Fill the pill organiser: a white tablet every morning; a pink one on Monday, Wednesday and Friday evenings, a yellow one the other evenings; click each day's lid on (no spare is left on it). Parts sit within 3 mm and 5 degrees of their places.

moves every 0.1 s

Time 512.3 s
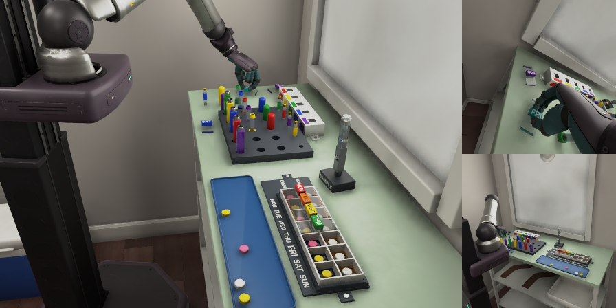C531 R512636594500600500597500474013t515533624i523560625m507561625r490540559l479539554e463526534

R500440491e495460481
R503442475e495452472
R505453456501499500500r499501499l500501499
R508470439501497499500
R510484429501496499500
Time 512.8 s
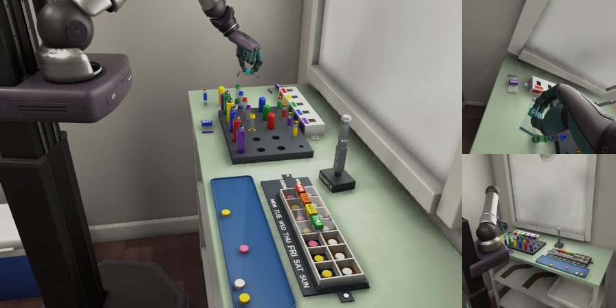C531 R514617584501600501597499475013t515533624i523560625m507561625r490541558l478541552e462508523

R510493424502496499500
R510498423502495499500
R510499422502495499500e494470463
R510499422502495498500
R510499421502495498500
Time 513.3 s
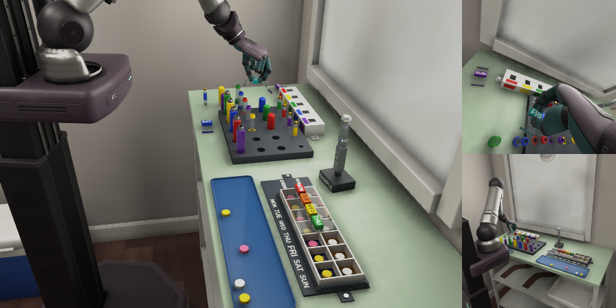C531 R518615555503600503598498481013t515533624i523560625m507561625r490542557l478542552e461495507

R510499421502495498500
R510499421502495499500
R510500421502495499500
R509500421502495499500
R509500422502495499500
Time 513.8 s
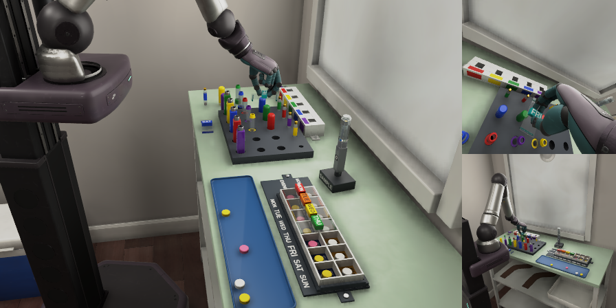C531 R523615525505600507599496488013t515533624i523560625m507561625r490542557l478542552e459488494

R509500422502495499500
R509500422503495499500
R509500422503495498500
R510499422503495498500t500506498m499496498r500501500
R510499422503495498500
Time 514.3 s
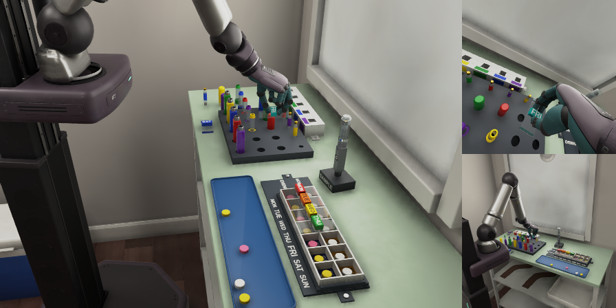C531 R527615495506599510600495494012t515533624i523560625m506561625r490542557l478542552e462487468

R510499422502495498500
R511499421502495498500
R511498421502495498500
R511499421503495498500
R510499421503495498500
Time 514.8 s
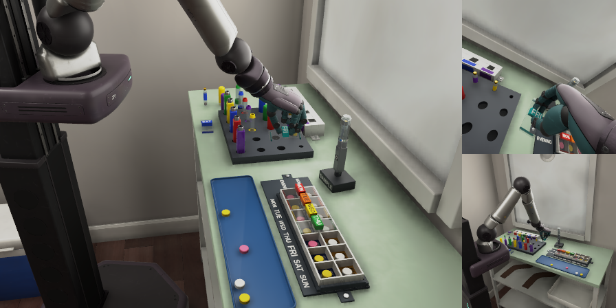C531 R531615466507599514600493501012t515533624i523560625m506560625r490542557l478542552e456493437

R510499420503495499500
R511499420503495499500
R511498420503495499500
R511499421503495498500e463547442
R510499421503495498500e466547451
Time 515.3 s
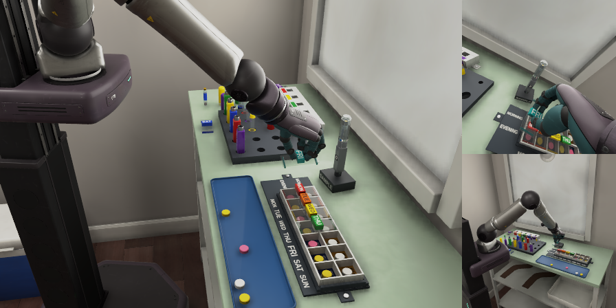C531 R536615436507598518599492508012t515533624i523560625m506560625r490542557l478542552e441508409

R510499422503495498500e472547459
R511499423502496498500e479546467
R511502424502497498500
R509514430501498499500
R507527439
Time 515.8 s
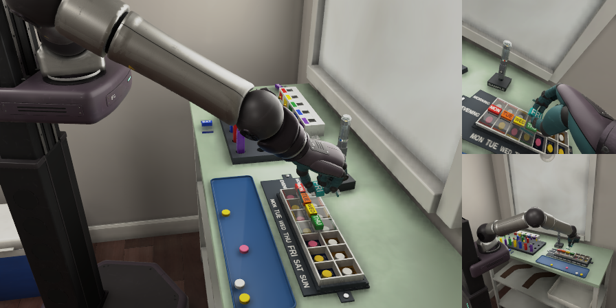C531 R540616406508597522599489513012t515533624i523560625m506560625r490542557l478542552e433526396

R505536458
R503538476
R501529491
hold
R499507500
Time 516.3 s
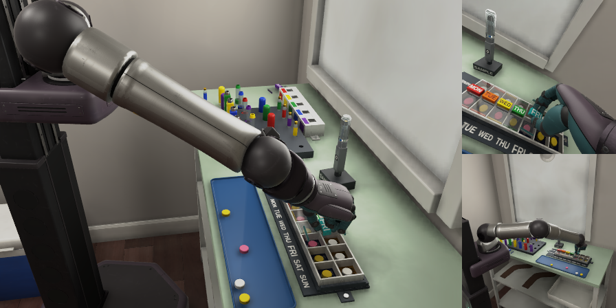C531 R542628395508597522599489513012t515533624i523560625m506560625r490542557l478542552e435539393

hold
hold
hold
Rt499506499i500497500
hold
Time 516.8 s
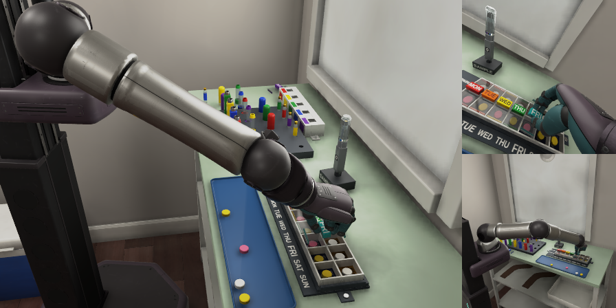C531 R542629395508597522599489513013t515533624i524560625m506560625r490542557l478542552e435540392

hold
R499499501500499500500
hold
hold
Rt500505498i500499499m500497499
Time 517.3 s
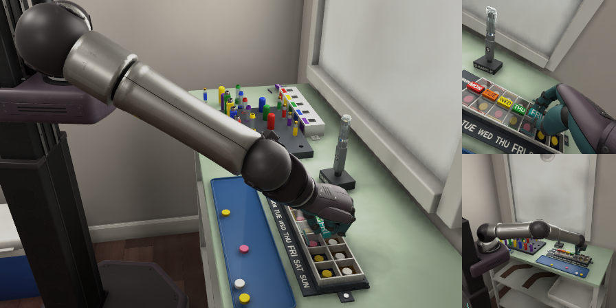C531 R542629395507597522598489514013t514533625i524560626m506560625r490542557l478542552e435540392

Rm500498499l500499501
R500502502r500500501
R499505502t501506499i500498500m500497499
R497505501
R495504500500500502500i500497499r500500499
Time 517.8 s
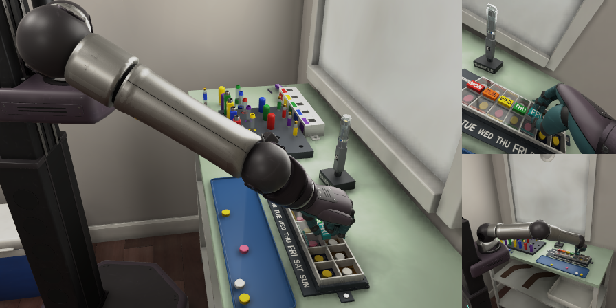C531 R542630395507597522598489514013t515533624i524561626m506561625r490542558l478541553e436541392

R497503500499500506500t500506498m500495498l501501499
R500503501498500509500i499496499
R502502499498500509500
R502501498496500505500
R501502500487501501500
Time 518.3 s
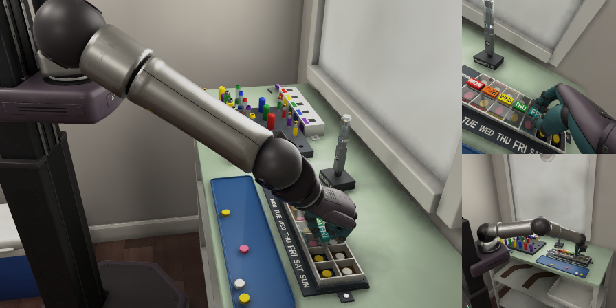C531 R542632395499598519599498514012t515533624i524560626m506561625r490542557l479542552e441538395

R499503505479501498500
R499505508480500497500
R498505507
R499507504
R499510503
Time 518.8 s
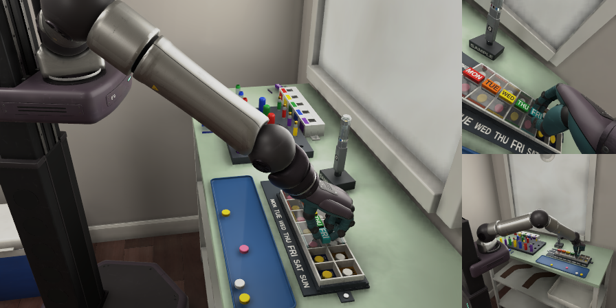C531 R542633395502600500599498514012t514533624i524560626m506560625r490542557l479542552e444529399

R498512503
R498513502
R498513502t501508499m500497500
hold
hold
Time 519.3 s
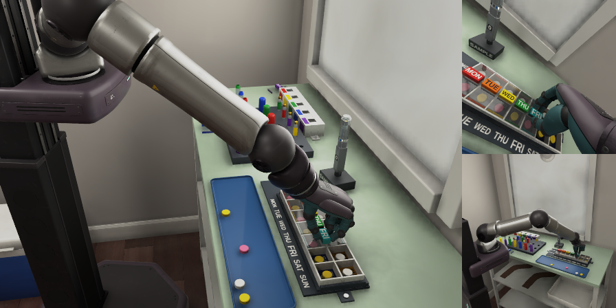C531 R542633395502600500599498514012t515533624i524560626m506560625r490542557l479542552e445530399

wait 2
R498511503t500504499i500498499m500498499
R498508503t500500499i500499500m500499500
R498506503t500498500i500502500m500502500
R498503503t500495500i500505500m500504500
R498500503t500489501i500513500m500512500r500500502l500499502
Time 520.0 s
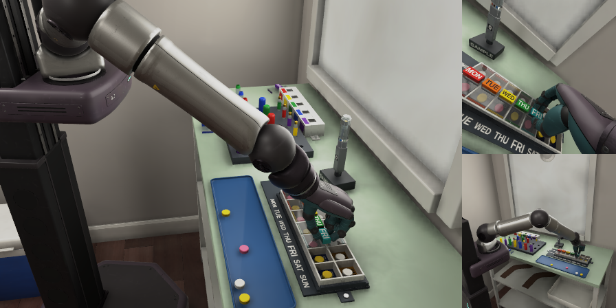C531 R542633395502600500599499514014t514533623i523561625m506562625r490542557l479542552e445529399

R497497503500500500500t501483501i501518500m500516500r500500503l500498503
R493489506t501481501i500517500m500516500r500499504l500499503
R486481511t501484501i500508500m500506500l501498503
R473480522500497500500t500495500i500499500m500499500r500500502l501498503
R459485533500494500500t500503500i500496500m500496500r500500502l501499503
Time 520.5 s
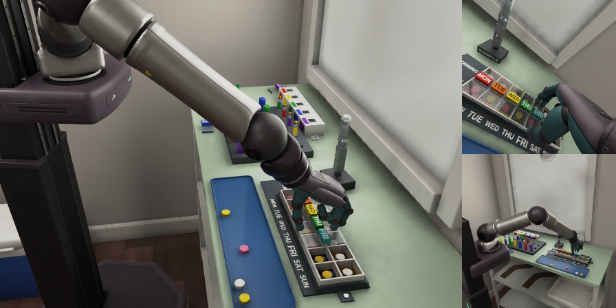C531 R538629399501600500599499515048t515513624i524577625m506576625r490541562l479538557e442524400

R448492542499489500500t500506500i500496500r500500502
R443496546498484500500t500505500r500500502
R441499547498480499500r500500502l500500501
R441499548498477499500l500500501
R441500548498476499500r500499501
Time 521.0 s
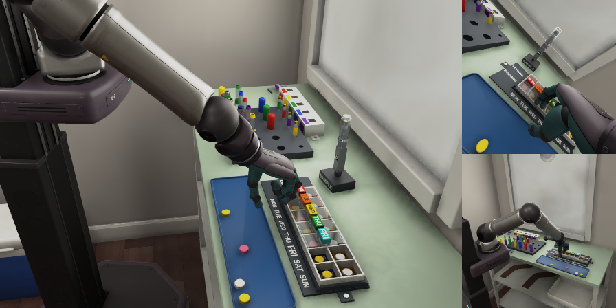C531 R516628416503600497593499537040t515519624i524574625m506574625r490541565l479539559e427517398

R441499549498476500500r500499501
R443499552499476500500
R446499554499476499500
R450500557499475499500
R453500559498475499500
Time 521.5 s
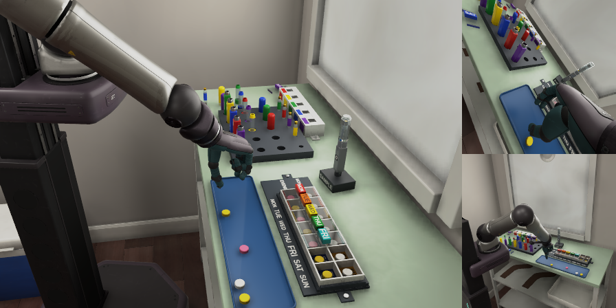C531 R495628437505600496576499565040t515519624i524574625m506574625r490540566l479539559e415515396

R458500563498476499500
R462500565498476499500
R467500568499476498500
R472499570499476498500
R477499572499476498500
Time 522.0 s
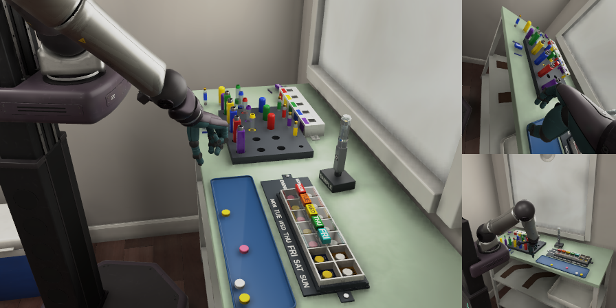C531 R482628462509600495552499586040t515519624i524574625m506574625r490540566l479539559e420512399

R482500573499476498500
R487500574499476498500
R491500574500476498500
R494499574500476498500
R496499575500476498500
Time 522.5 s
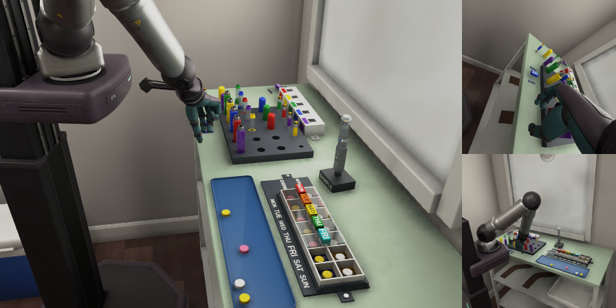C531 R479628490512599498522500598040t515519624i524574625m506574625r490540566l479539559e446507412

R497500575500476498500
R497500575500477498500
R497501575500479498500
R497504572500482498500
R497513558500487498500
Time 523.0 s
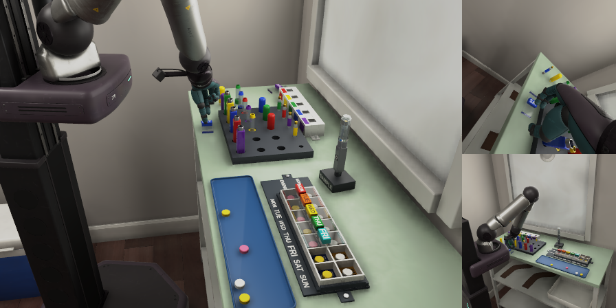C531 R479628519515599501493500600040t515519624i524574625m506574625r490540566l479539559e469506436

R498522541
R498520523
R498514510
R499506503
hold
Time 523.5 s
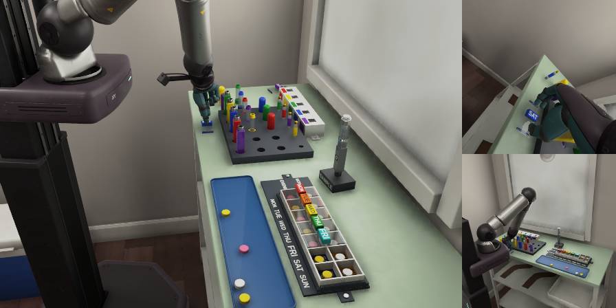C531 R479634527516599501489500599040t515519624i524574625m506574625r490540566l479539559e478510449

hold
hold
hold
R499505500t500512500i500489500m500488500
R499511500
R499512500t500512500i500488500m500488500
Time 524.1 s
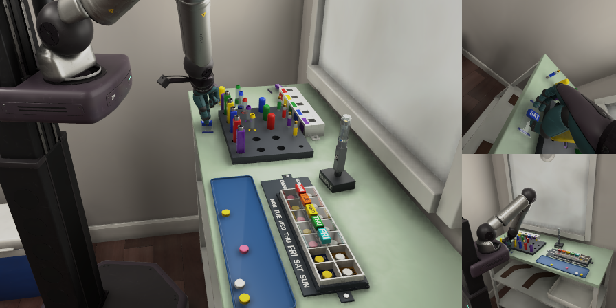C531 R479636527516599501489500599021t515529624i524565625m506564625r490540566l479539559e479511450

R499509500t500502500i500499500m500499500
R499505500t500505498i499497499m500497499r500500498l500501498
Rt500500499i500499500m500499500r500500501l500501500
Rt500504499i500496500m500496499r500500499
Rt500506499i500496499m500497499r500500497l501501498
Rr500500497
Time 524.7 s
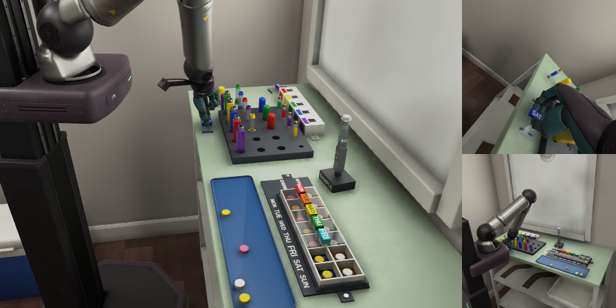C531 R479638528516599502489500599014t515532624i524561625m506560625r490540564l479540558e480513451

Rr500500497
Rm500497499r500500497l500500498
R500498499l500500498
R500487499t501505499r500500497l500500498
R500472499
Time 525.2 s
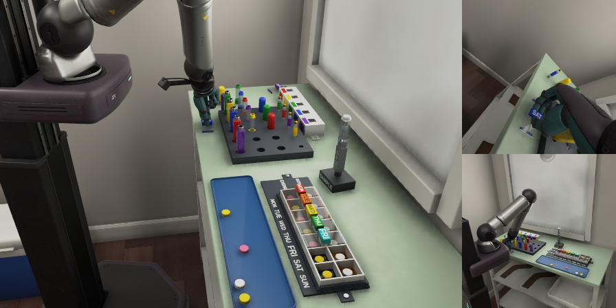C531 R479637528516599502489500599013t515533624i524560625m507560625r490540559l479540554e480513451

R499453499t500503499i500499500m500498499r500501498l500501498
R499438497r500502499l500500499
R504433487500501500500r500501500
R510437474500504501500t500504499
R518453456501509502500t500505499i499498500m499497499
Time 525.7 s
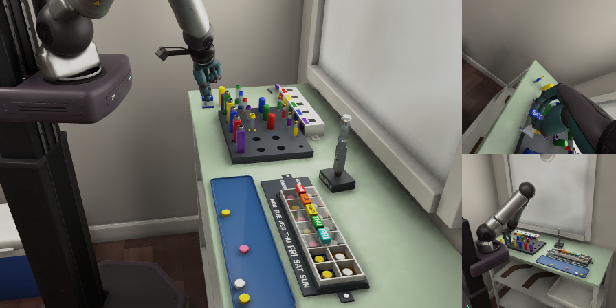C531 R481614524516599501491500600013t515532624i524561625m507560625r490541559l478540553e465500439

R525470443502515503500t500506499
R529484434502520503500r499501499l500501499
R532493430502523503500i500497499
R532497429502524503500t500503499i500498499
R532499429502525503500r500500501l501500501
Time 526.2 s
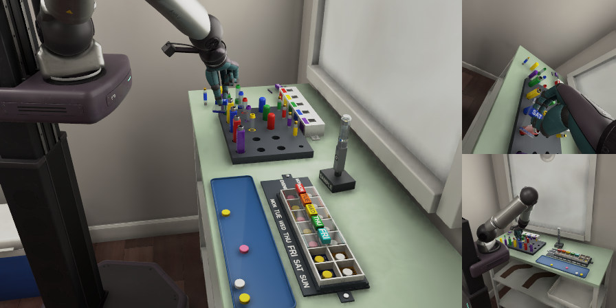C531 R492609499512599500518497598013t515532624i524561625m506560625r490542558l478541552e446502416

R532500429502525503500l501499501
R532500429502525502500t500504499m500498500
R532500429502524502500
R532499428503524502500
R532499428503525502500
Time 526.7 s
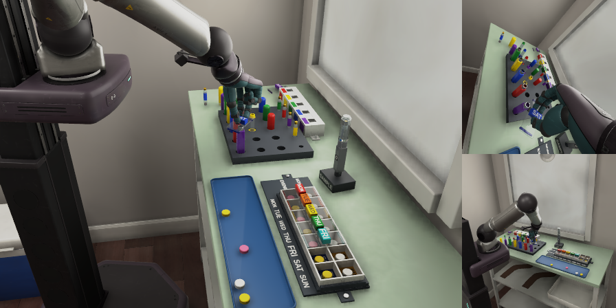C531 R505609471508600501549495587013t515532624i524561625m506560625r490542559l479540553e432507405

R532499428503525502500
R532500429503525502500
R532500429503525501500
R532500429503525501500
R532500429503525501500
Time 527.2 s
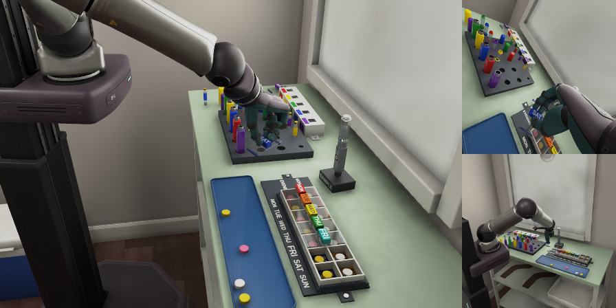C531 R517609443506600503575493566013t515532624i524561625m506560625r490542559l479540553e425510401

R532499429503525500500
R532499429503525500500
R531499429503525500500
R531499429503524500500t500505499m500497499
R531499430503524499500i500499500
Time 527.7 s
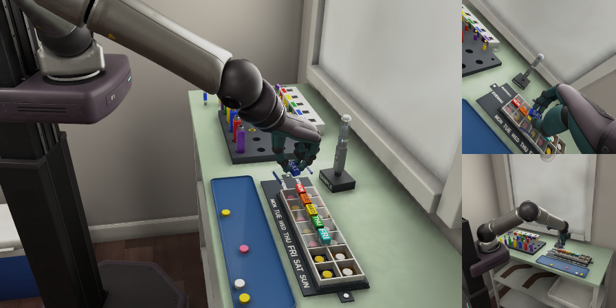C531 R530609416507600506592491538013t515532624i524561625m506560625r490542559l479540553e426514399

R531500430503523499500t499504499
R531504431502520499500t499505499i500498500
R530511434501516499500t499506498m500496498
R525529445501511499500t500507498i500497499r500500499
R519545459m500495498l500501499
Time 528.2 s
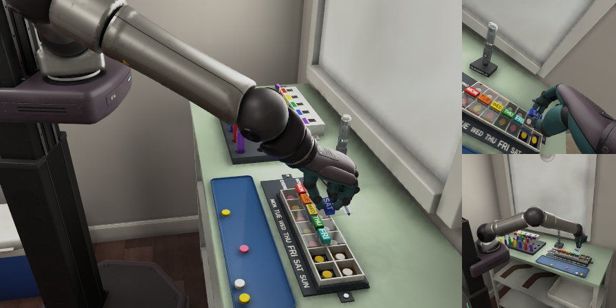C531 R542614390509599507598490515012t515533624i524560625m506560625r490542559l479540553e433523397

R510552475
R505548488
R501533496
Rt500505499i499499500m500497499
R499507501l501499501
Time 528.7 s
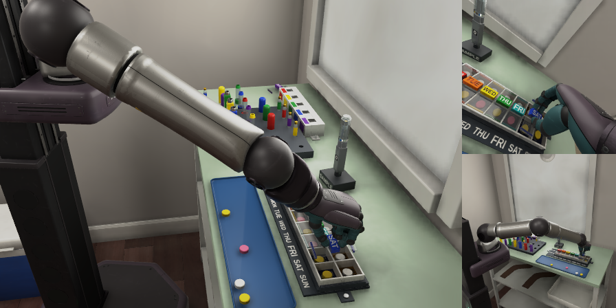C531 R544629386510599507598489514013t515533624i524561625m506560625r490542558l478541552e437537394

Rr500500501
Ri500498500
hold
hold
hold
hold
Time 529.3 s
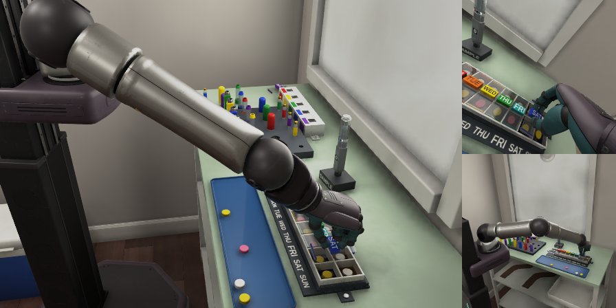C531 R544629386510599507598489514013t515532624i524560626m506560625r490542559l479540553e437537394

R499499503
hold
hold
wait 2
R499502501
R499505501
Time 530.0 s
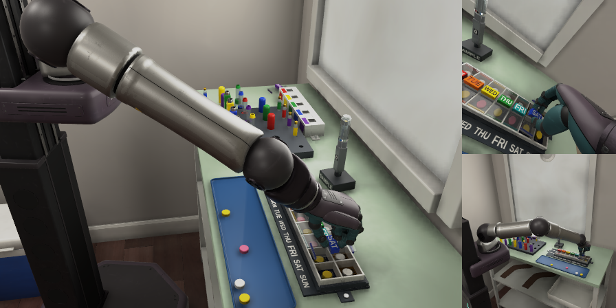C531 R544629386510599507598489514013t515532624i524560626m506560625r490542559l479540553e437537394

R497505501499500501500
R495504501499500502500
R497503501499500506500
R500503501498500509500
R502502499498500508500t501504499m500494498
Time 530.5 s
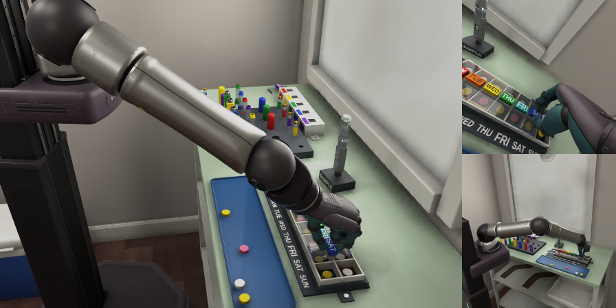C531 R543631386507600506599492514013t514533624i524561626m507561626r490542559l479540553e440536395

R502501497496500505500t501505499i499497499m499494497
R500503501487500501500
R500505506479500498500t501506498r500500499
R499506508480500497500i500498499
R499507506i500497499l500501499
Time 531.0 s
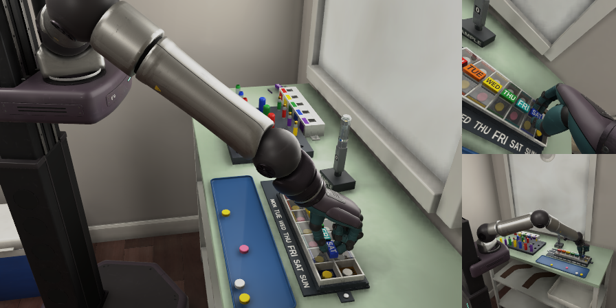C531 R544633386503599489599499514012t515532624i523560625m506559625r490542559l479540553e446528400

R499508504t501507498
R498511503i500498500r500501499
R498513502i500499500
R498515502500500501500
Ri500497499m500497499
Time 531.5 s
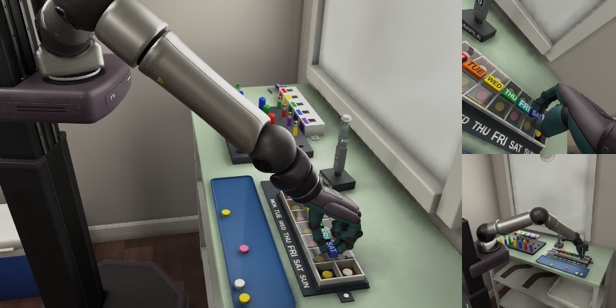C531 R544633387505599484599498514012t515532624i523559625m506559624r490543558l478541552e448527402

hold
hold
R497512502t501506499i500498500m500498500
R497509502t500502500i500499500m500499500
R497507502t500499500i500501500m500501500
R497505502t500497500i500504500m500503500
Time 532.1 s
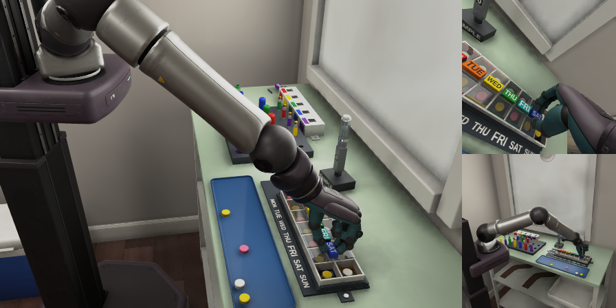C531 R544633387504599484599498514013t515531624i523559625m506559625r490543558l478541552e448527402

R497502502t500494500i500506500m500505500
R498498502t501486500i501516501m500514500r500498503l500498502
R498486502t501483500i501518501r500498504l500499504
R499471503t501484500i501519501r500500504
R499453511t500496500i500509500r500500504l500500503
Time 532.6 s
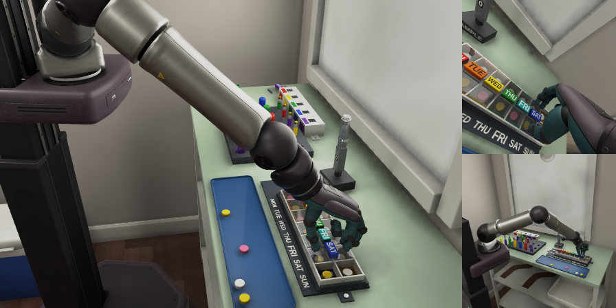C531 R544630387503599484599499514044t515516624i524577625m506573625r490541561l478540556e447524403

R497443522t500503501i500499501
R495449541t500505501i500495501l500500502
R493463557i500495500r500500502
R492479570501499500500t500502500
R490490575
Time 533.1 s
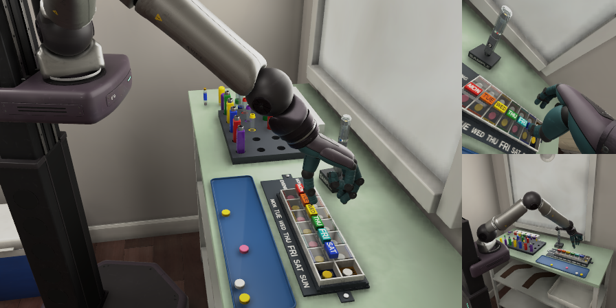C531 R542614402504599484599498514040t515519625i524574625m506574625r490541565l478540558e447506413

R490496578501498501500r500499501l501499501
R490498578502498501500
R490499578502498501500
R490499578502498500500
R490499578502497500500
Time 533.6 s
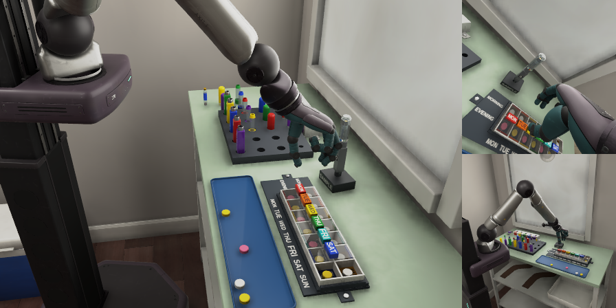C531 R539613432503599487599499517040t515519624i524574625m506574625r490540566l479539559e453494432

R490499578502497500500
R491499578502497501500
R491499578
R492499579502498501500
R493499579502498501500
